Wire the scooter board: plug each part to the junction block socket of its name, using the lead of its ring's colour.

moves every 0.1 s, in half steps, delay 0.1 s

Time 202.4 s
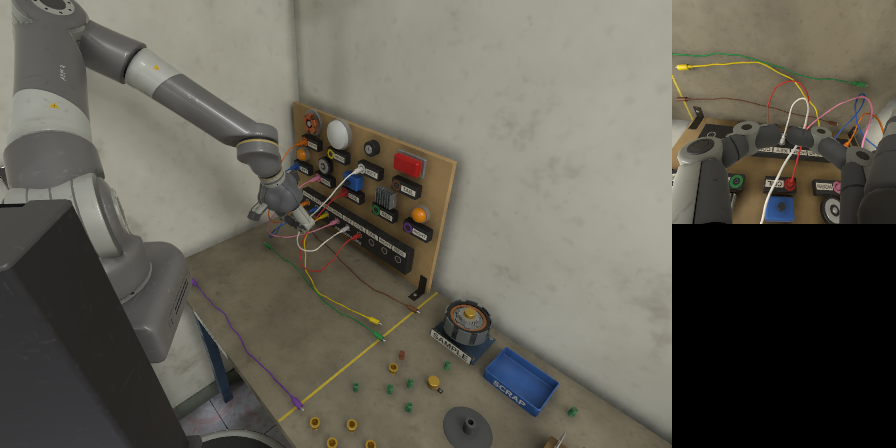C535 R474644448518595525421499561005t500485658i530623659m500513660r470621661e381524430

R540522488483470505500i500504496r500505496
R536520489483468505500i500503497r500505496
R535520491483468505500
R536520492483470505500
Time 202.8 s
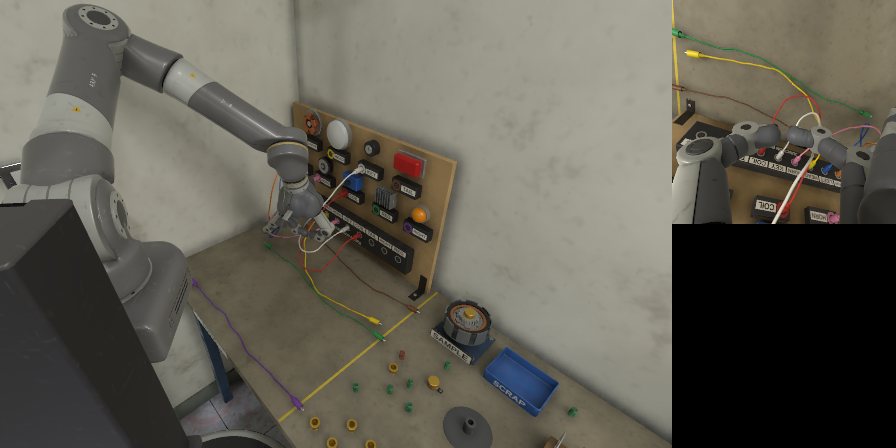C535 R483649445510598515408503540006t500484658i530622660m500513660r470623659e392531437

R536518492481470503500
R535520491481470503500
R533520489481472503500i500503497e530544519
R535520488481470503500e527548519
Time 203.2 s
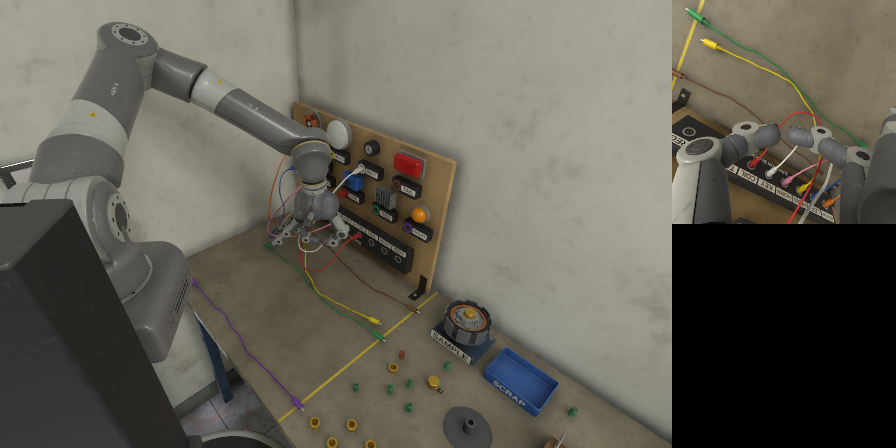C535 R489653443505600504402504519006t500484658i530621660m500513660r470625657e399537440

R535520488481470503500e527544516
R535520488483470502500i500503497
R532520485483470502500
R532520482482470500500i500503497
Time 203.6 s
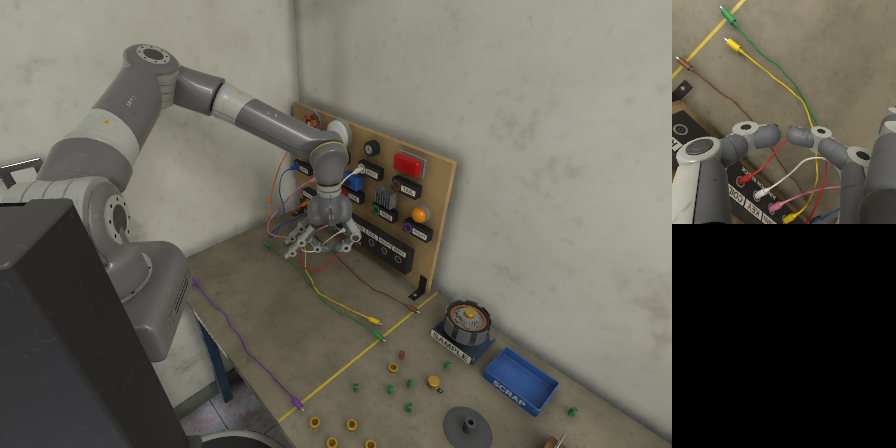C535 R497658440503600491400503495006t500484658i530620661m500513660r470625657e405547444

R532522482483470499500i500503497
R532522482484468500500i500503497
R531522481484468500500i500503497
R530524476484468500500i500503497
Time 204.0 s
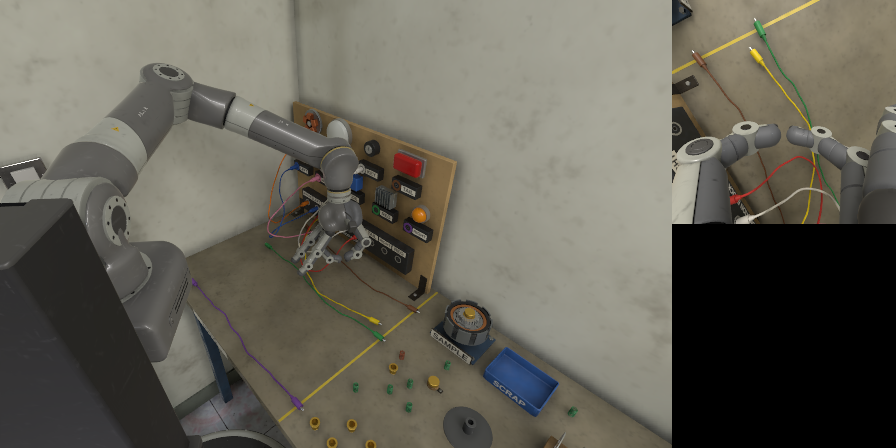C535 R504662436506598479404500471006t500484658i530618663m500513660r470625657e410556446

R528526475486468499500
R528528478487468498500i500505496
R527528476486468496500i500506495
R526530475486468496500
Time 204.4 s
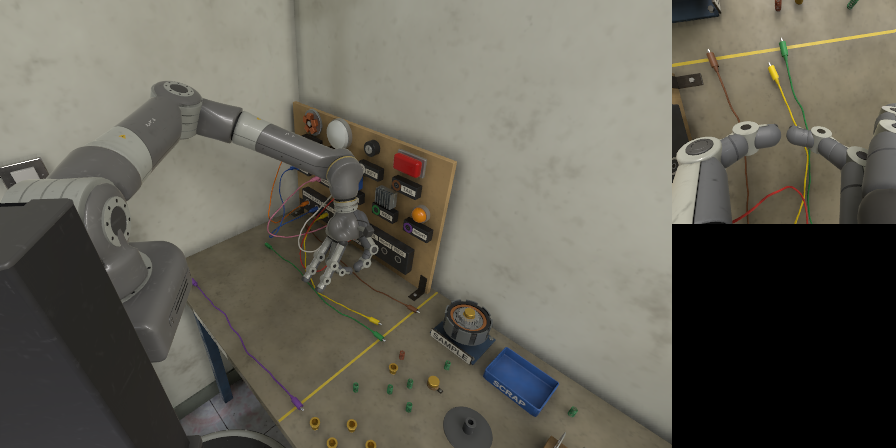C535 R511668431513595471414495448006t500484658i530616665m500513660r470625657e411565447

R524534476489466496500i500505496
R526542475490466495500i500505496e483554499
R524552473492468494500
R521562476496476496500i500503497
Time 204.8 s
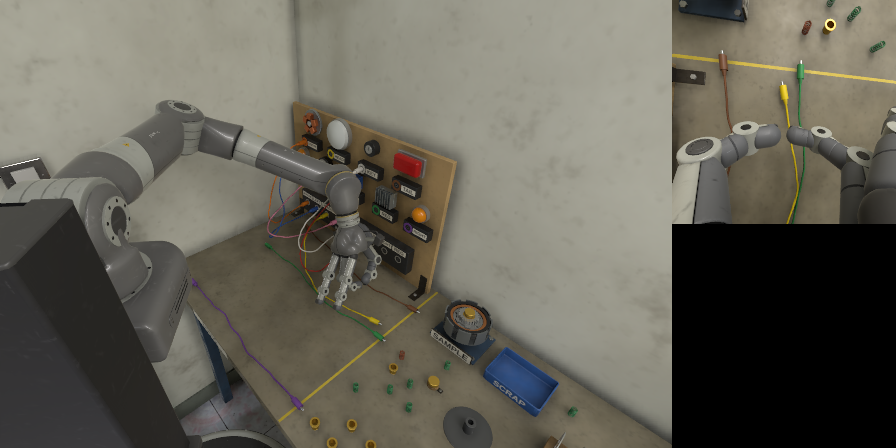C535 R517676425523591466430491429006t500484658i530621660m500513660r470625657e410575447

R518566481499484499500i500503497
R511556488
R504540496i500504496
R500520500
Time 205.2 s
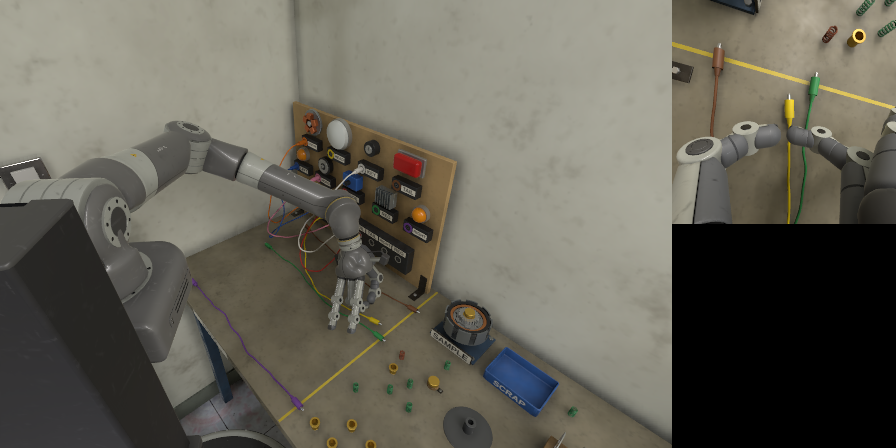C535 R521690421529590468440490420006t500484658i530622660m500513660r470625657e412585446

hold
hold
Ri500505496
R500500500501498501500
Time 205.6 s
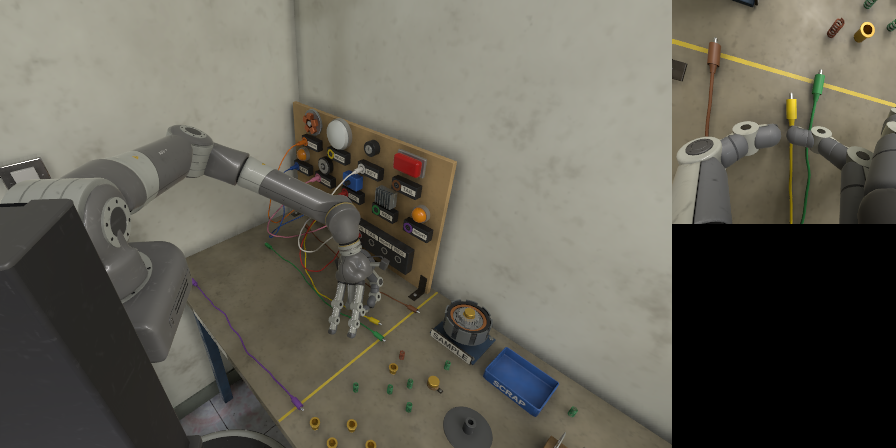C535 R521692421529590468440491420006t500484658i530622660m500513660r470625657e412587445

R496504496506496510500i500503497
R494506490512496519500
R494506487514496522500
R492508488514496522500
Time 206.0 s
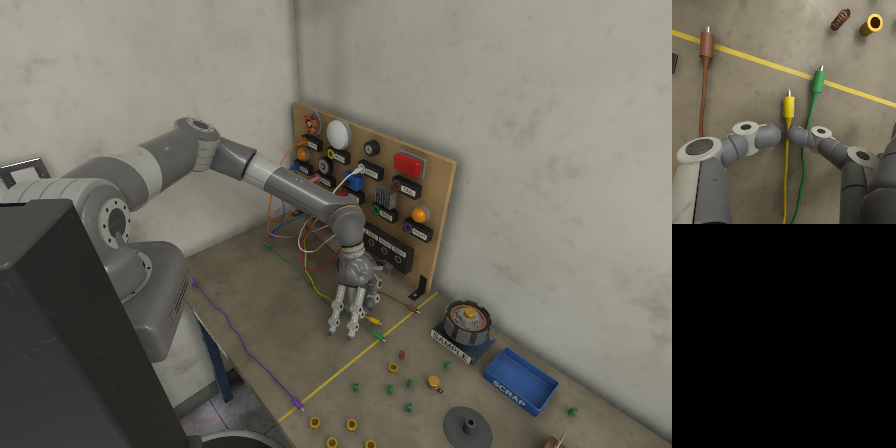C535 R520693420521594474443490418006t500484658i530625656m500513660r470625657e417583446

R495514494509496513500
R500520497
R503518497501500501500e510518496
R509514495
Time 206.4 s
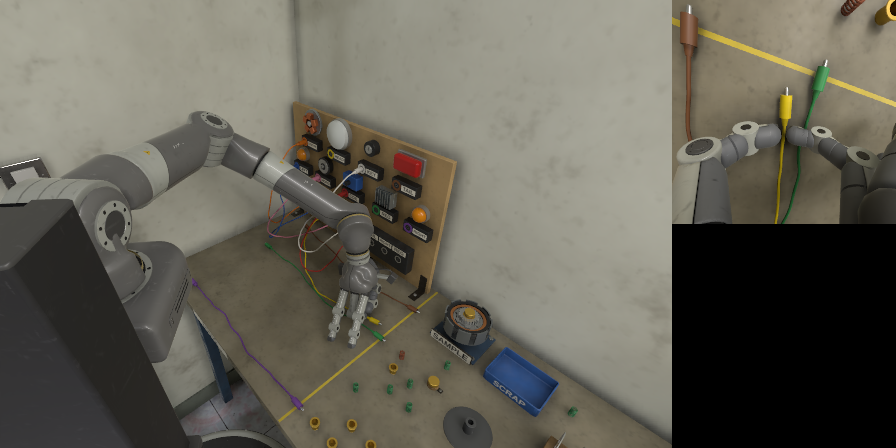C535 R520697418514597479446490417006t500484658i530625656m500513660r470625657e426580445

R510510494
R509504495
R506502495
hold
